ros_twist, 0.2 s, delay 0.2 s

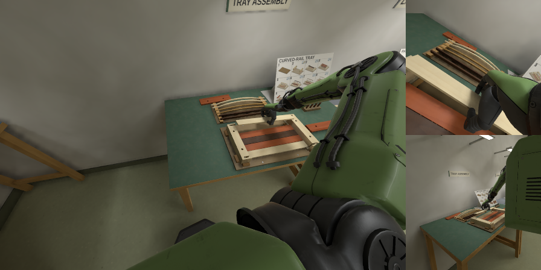R 482 -568 78, -11 11 -99, 97 -18 -13, 21, tips 17 21 107, 17 72 107, 6 44 66, -10 38 59. Base. Head -23 52. Camera 120 -30 631, 57 -24 -78, -39 -92 0

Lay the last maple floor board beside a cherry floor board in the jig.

twist: {linear: {x: -0.001, y: 0.001, z: 0.004}, angular: {x: 0.01, y: -0.01, z: 0.01}}
gripper: {position: 0.007}
thumb: {thumb_x: 0.000, thumb_y: 0.000, thumb_z: 0.000}
index: {index_x: 0.000, index_y: 0.000, index_z: 0.000}
middle: {middle_x: 0.000, middle_y: 0.000, middle_z: 0.000}
ring: {ring_x: 0.000, ring_y: 0.000, ring_z: 0.000}
cmd_vel: {linear: {x: 0.000, y: 0.000}, angular: {z: 0.00}}
head: {pan: 0.00, tilt: 0.00}
